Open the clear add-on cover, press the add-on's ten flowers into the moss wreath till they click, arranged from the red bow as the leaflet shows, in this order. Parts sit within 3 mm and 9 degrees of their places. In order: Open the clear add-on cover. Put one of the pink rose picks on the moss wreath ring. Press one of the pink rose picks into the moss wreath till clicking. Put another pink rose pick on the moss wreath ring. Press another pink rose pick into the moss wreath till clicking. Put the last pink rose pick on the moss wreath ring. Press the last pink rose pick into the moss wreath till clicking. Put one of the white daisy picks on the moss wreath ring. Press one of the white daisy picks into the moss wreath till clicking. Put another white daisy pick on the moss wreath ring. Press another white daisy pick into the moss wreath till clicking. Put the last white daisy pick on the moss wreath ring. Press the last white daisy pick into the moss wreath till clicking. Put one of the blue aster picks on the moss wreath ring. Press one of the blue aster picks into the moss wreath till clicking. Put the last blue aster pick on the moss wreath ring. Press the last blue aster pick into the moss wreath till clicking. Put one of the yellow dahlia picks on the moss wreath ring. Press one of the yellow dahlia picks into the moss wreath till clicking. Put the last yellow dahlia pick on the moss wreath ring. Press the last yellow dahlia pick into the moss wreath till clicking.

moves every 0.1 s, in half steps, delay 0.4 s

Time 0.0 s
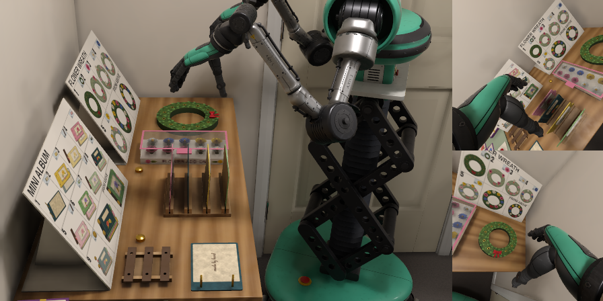C530 R516658689501600501406500533096t515488623i521606624m504606625r487607622l472604602e589669712 L495645576500600501594500467096t515512623i521394624m504394625r487393622l472396602e573657555

hold
B500502502
B499506506
B497513511
B495520517
B494527523
B492533529
B491538533
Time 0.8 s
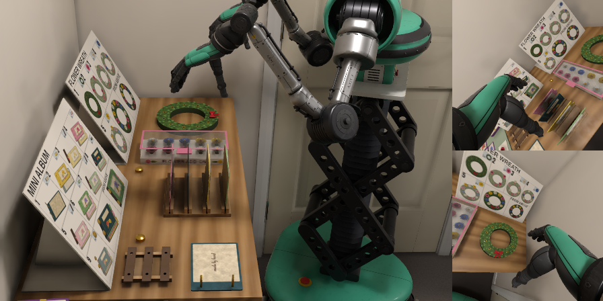C530 R515659687501600500405501532096t515488623i521606624m504606625r487607622l472604602e589669711 L496645573500600500595500468096t515512623i521394624m504394625r487393622l472396602e574657554

B490542537
B489545540
B487548542
B487550544
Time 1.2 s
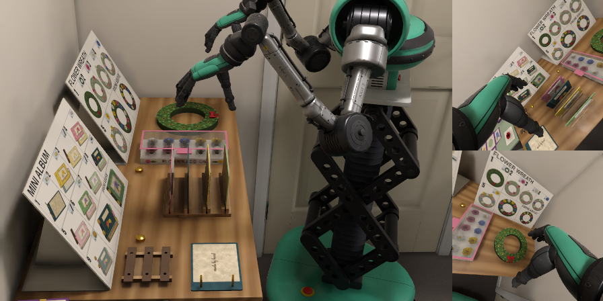C530 R512659668501600501403501526096t515488623i521606624m504606625r487607622l472604602e584669699 L501645553500600501597500474096t515512623i521394624m504394625r487393622l472396602e579657541

B487550544
B488550544
B488549543
B489547541
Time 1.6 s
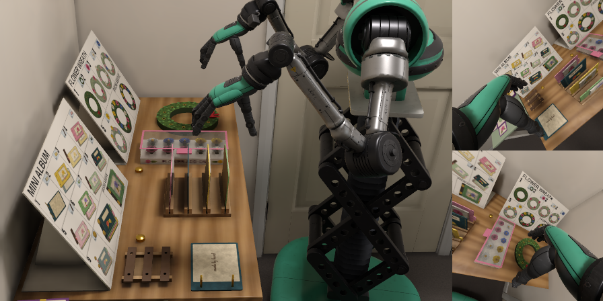C530 R510659637501600501401501515096t515488623i521606624m504606625r487607622l472604602e579669677 L512645522500600501599500485096t515512623i521394624m504394625r487393622l472396602e590657520

B489543538
B490538534
B492533530
B494528524
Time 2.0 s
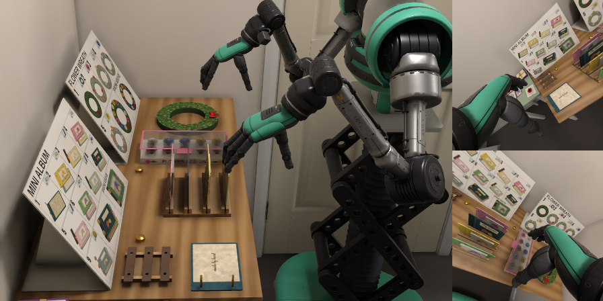C530 R512659603501600501400501502096t515488623i521606624m504606625r487607622l472604602e575669651 L527645489500600501600500498096t515512623i521394624m504394625r487393622l472396602e606657496

B495522519
B496515513
B498508507
hold
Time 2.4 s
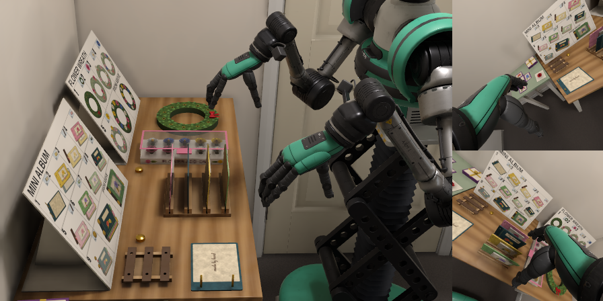C530 R517658578500600501400500493096t515488623i521606624m504606625r487607622l472604602e575669630 L543645465499600501600501507096t515512623i521394624m504394625r487393622l472396602e621657480

hold
hold
hold
hold
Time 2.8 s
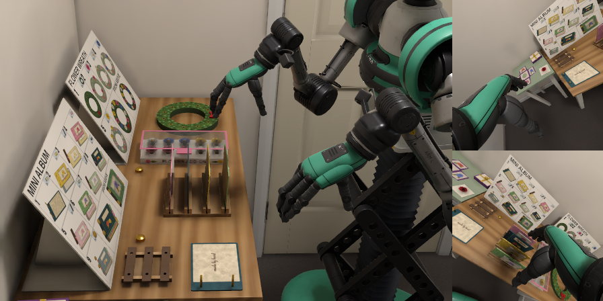C530 R519658569500600501400500490096t515488623i521606624m504606625r487607622l472604602e575669622 L548645457499600501599500510096t515512623i521394624m504394625r487393622l472396602e627657473

hold
hold
hold
hold
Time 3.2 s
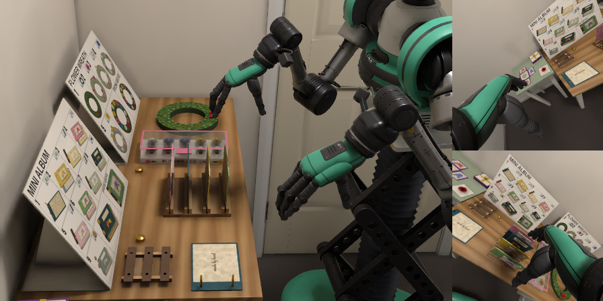C530 R518659570500600501400501490096t515488623i521606624m504606625r487607622l472604602e575669622 L548645458500600501600500510096t515512623i521394624m504394625r487393622l472396602e627657473

Ri499500500m500491500r500498500
Ri497500500m500470494r500475500l501490505
Ri495500500m501447474r501445484l504460505
Ri495500500m502449453r502440459l507438484
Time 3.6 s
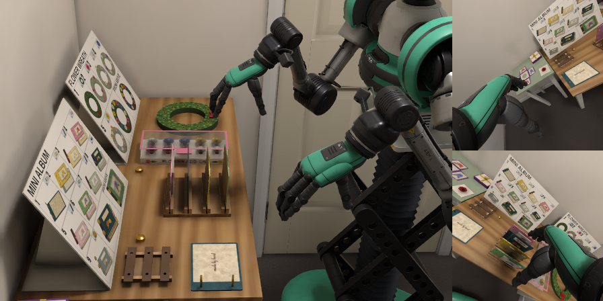C530 R519658570500600501400501490096t515488623i521606624m504606625r487607622l472604602e575669622 L548645458500600501600500510096t515512623i521394624m504394625r487393622l472396602e627657473

Rm502469457r502461446l506447457
Rl503474456
Rr501499483l500497472
Rm500500497r501500496l500500492
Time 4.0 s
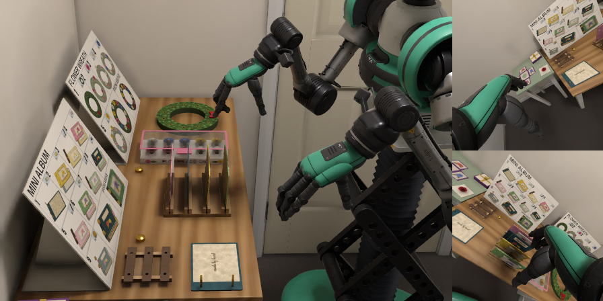C530 R519658570500600501400500490081t515488623i517605624m505563610r488565615l474578610e575669622 L548645458500600501600500510096t515512623i521394624m504394625r487393622l472396602e627657473

Rl501500498
Rm500500499r500500499l501500498
hold
hold
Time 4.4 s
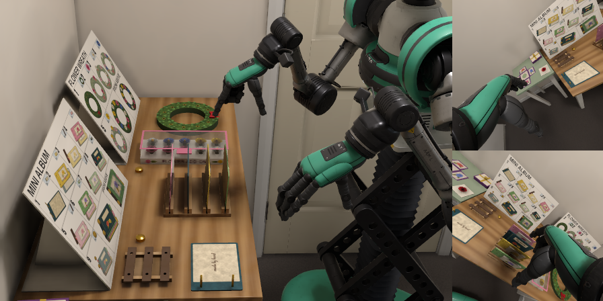C530 R519658570500600501400500490072t515488623i515605624m506544575r490540567l478539562e575669622 L548645458500600501600500510096t515512623i521394624m504394625r487393622l472396602e627657473

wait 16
R492512514t500502501i500492502e494504524
R482526532t500507502i500490502e489506552
R469542552t500512501i500491501e485504587
R459552565t500513501i500495500e485498609
R452562573500502500500t500509500i500496500e494496608
R448564576498504499500t500500501i500495501e511504587
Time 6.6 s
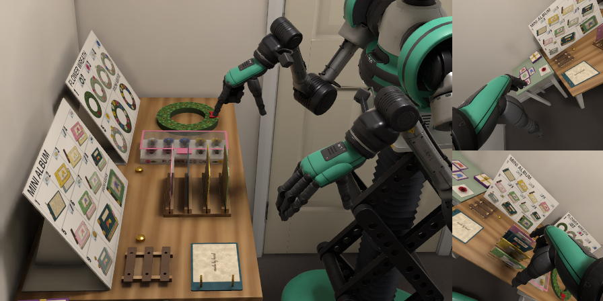C530 R518659570500600501401501490071t515488623i515604624m506544574r490540566l479539560e575669623 L548645458500600501600500510096t515512623i521394624m504394625r487393622l472396602e627657473

R447562573497504501500t501509501i501483501m500500498r500500498l500501498e524508567
R447562573499504502500t500494498i500499500m500500501r499500500l500501500
R446562571500504500500t500497498m500500501r500500501
R443564569500504500500t499495498m500500501r500500501l500500501
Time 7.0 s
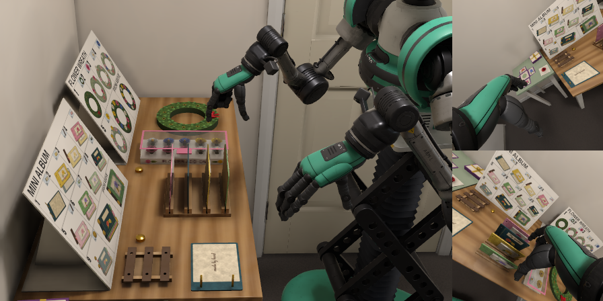C530 R511669583500600502400501490053t515501626i515594625m506544574r490540566l479539560e572670642 L548645458500600501600500510096t515512623i521394624m504394625r487393622l472396602e627657473

R440564566499504502500t500501499
R439568563499504502500t500509501i500491500m500500499r500500499l500500499
R443570552499504502500t501521500i501479499m500500497r500500497l500500497
R448572541499504502500t500501500i500502500m500499500r500500501l501500500
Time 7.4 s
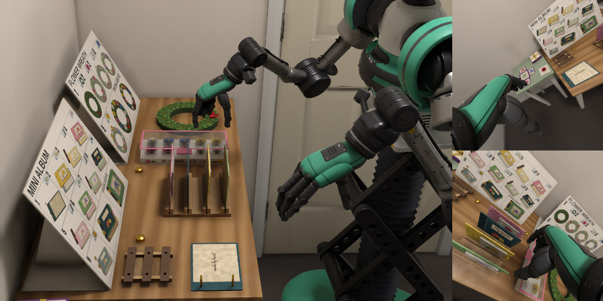C530 R500682597501600501400501493050t515501625i515588626m506544574r490540566l479539560e577671654 L548645458500600501600500510096t515512623i521394624m504394625r487393622l472396602e627657473

R463566526t500494499m500500501r500500501
R477554512l500500501
R492532503
R498512499
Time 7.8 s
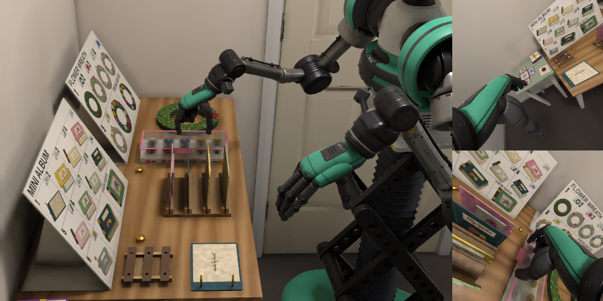C530 R488695610501600500400501496040t515508625i515581626m506544573r490540565l478539559e579670659 L548645458500600501600500510096t515512623i521394624m504394625r487393622l472396602e627657473

hold
hold
hold
hold
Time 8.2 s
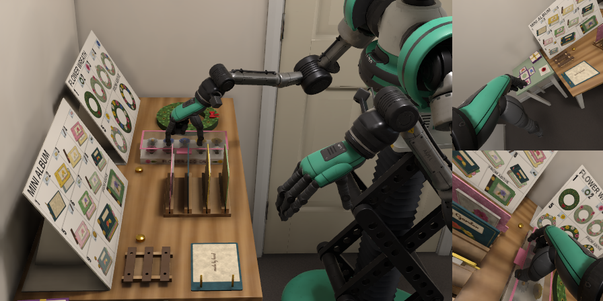C530 R483707614500600500400500497050t515503624i515591626m506544574r490540566l479539559e579671658 L548645458500600501600500510096t515512623i521394624m504394625r487393622l472396602e627657473

hold
R502514496t500507500i500496499
R502530494500502500500t500513500i500491499
R504540495t500513500i500489500
R501536498t500512500i500487500
R500530500t500501500i500495500
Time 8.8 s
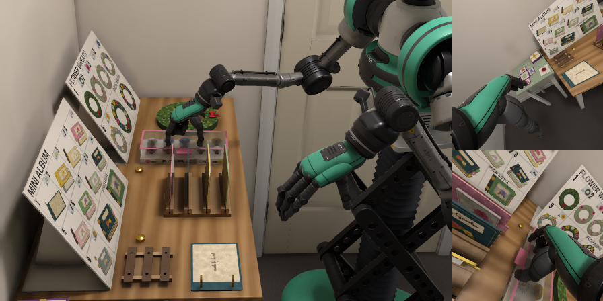C530 R483707614500600500400500497050t515502624i515591626m506544574r490540566l478539559e579671658 L548645458500600501600500510096t515512623i521394624m504394625r487393622l472396602e627657473

R500520500t500508499i500491499m500500499r500500499
R502510501t500498500i500498500m500499500r500500501
Rt500503500i500496500m500499500r500500501
R500500500m500500501r500500501
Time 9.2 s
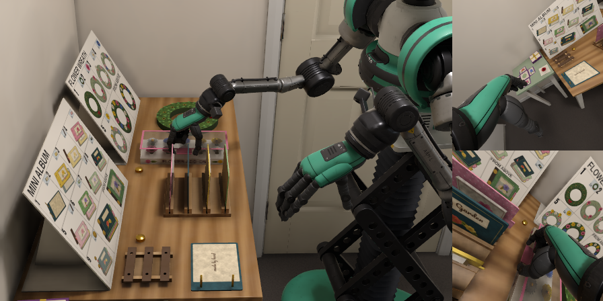C530 R483714613500600500400500498029t515517624i515577625m506544574r490540566l478539559e580672657 L548645458500600501600500510096t515512623i521394624m504394625r487393622l472396602e627657473

Rt501516497i502485497m500501498r500500498l501500499
Rt502528493i503474492m500500497r500500497l501500497
R500498500t502527492i503474491m500500497r500500497
R502488501t501515496i501486496m500500497r500500497
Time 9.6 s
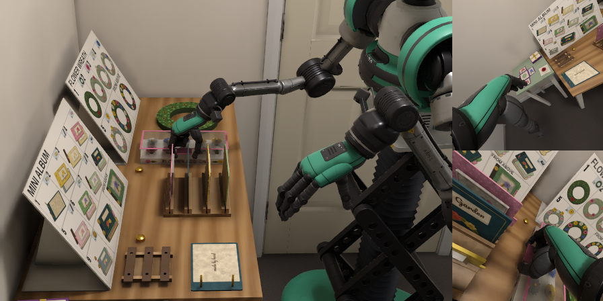C530 R483716613500600500400500498025t515518624i515573625m506543574r490540567l478539559e581672657 L548645458500600501600500510096t515512623i521394624m504394625r487393622l472396602e627657473

R501478503t500503500i500497501m500500497r500500497l501500498
R499464508t500494502i499506503m500500497r500500497l501501498
R498454514t500495502m500500497r500500497l500500498
R499442523t501496501i500503501r500501498l500501498
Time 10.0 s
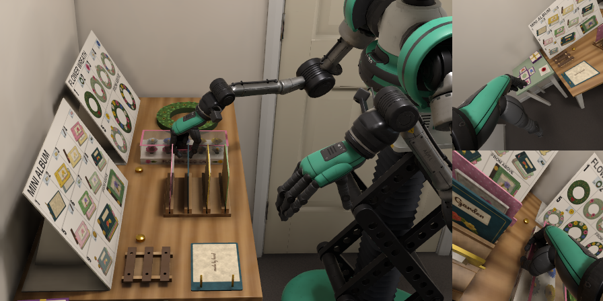C530 R483716613500600500400500498005t516532621i516560622m506543571r490540564l479539557e581672657 L548645458500600501600500510096t515512623i521394624m504394625r487393622l472396602e627657473

R499436532t501500500i500499500m500501500r500501500l499500500e489484530
R498434545t500501500i500499500m500500502r500501502l500500502
R498438556m500500503l500499503
R498446566t500497500i500504500m500500503r500500503
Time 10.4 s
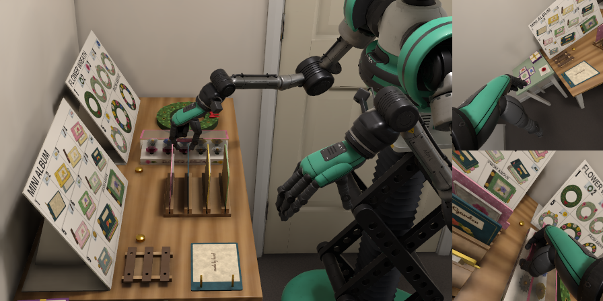C530 R483709615500600500400500498014t515526624i515566625m506543567r490540560l479540554e580671658 L548645458500600501600500510096t515512623i521394624m504394625r487393622l472396602e627657473

R498454573m500500503l500500502
R498464577
R497474579t500498501i500503501m500499503r500500502l501499502
R497486579m500500502l500500502
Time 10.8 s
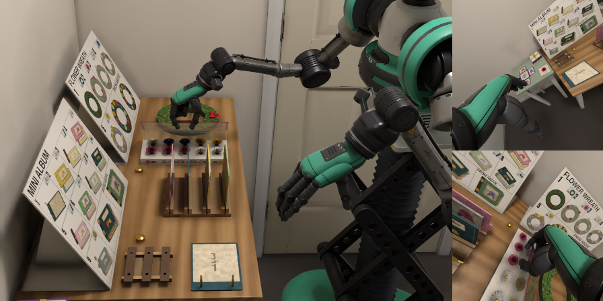C530 R483696624499600500400499498014t515526624i515566625m506543569r490541562l479540556e579668665 L548645458500600501600500510096t515512623i521394624m504394625r487393622l472396602e627657473

R497496553m500500502r500500502
R499500523l500500501
hold
hold
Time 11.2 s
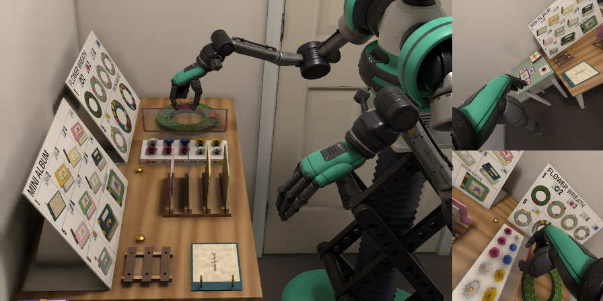C530 R483689640500600500400500497020t515522624i515571626m506543572r490541564l479539558e581665673 L548645458500600501600500510096t515512623i521394624m504394625r487393622l472396602e627657473

R500500515
R499502532
R498506547
R498510551
